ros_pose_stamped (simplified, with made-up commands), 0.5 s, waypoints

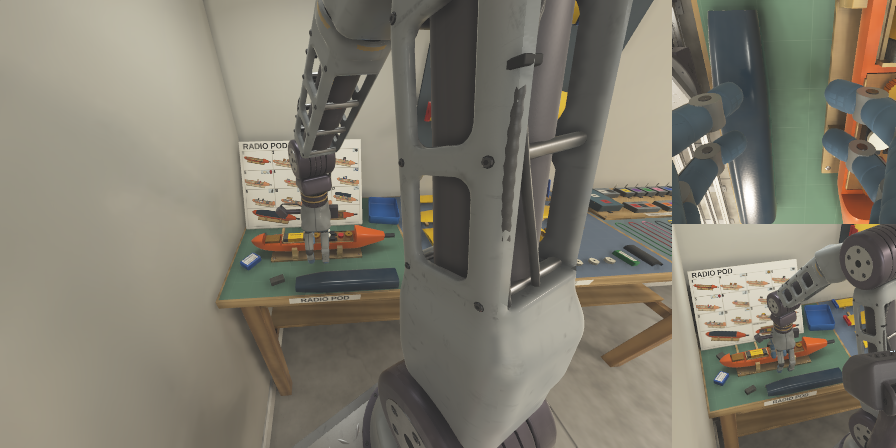R 693 -33 952, 0 -1 -100, 90 -44 0, 51, tips 18 -33 146, 18 34 147, -18 35 147, -18 -35 147. Base. Head -30 38. Camera 296 146 1368, 68 -40 -61, -51 -86 0
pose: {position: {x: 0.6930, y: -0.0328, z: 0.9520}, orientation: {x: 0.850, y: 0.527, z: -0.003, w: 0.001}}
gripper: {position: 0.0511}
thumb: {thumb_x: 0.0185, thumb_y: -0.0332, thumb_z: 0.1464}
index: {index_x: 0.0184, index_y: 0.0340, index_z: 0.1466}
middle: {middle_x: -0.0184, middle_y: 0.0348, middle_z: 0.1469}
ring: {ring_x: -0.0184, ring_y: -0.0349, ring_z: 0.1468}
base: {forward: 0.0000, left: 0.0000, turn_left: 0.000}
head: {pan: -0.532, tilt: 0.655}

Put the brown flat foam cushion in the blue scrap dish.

pose: {position: {x: 0.8098, y: 0.0391, z: 0.9594}, orientation: {x: 0.847, y: 0.531, z: -0.001, w: 0.003}}
gripper: {position: 0.0385}
thumb: {thumb_x: 0.0184, thumb_y: -0.0271, thumb_z: 0.1464}
index: {index_x: 0.0184, index_y: 0.0273, index_z: 0.1464}
middle: {middle_x: -0.0184, middle_y: 0.0269, middle_z: 0.1464}
ring: {ring_x: -0.0184, ring_y: -0.0277, ring_z: 0.1466}
head: {pan: -0.527, tilt: 0.655}
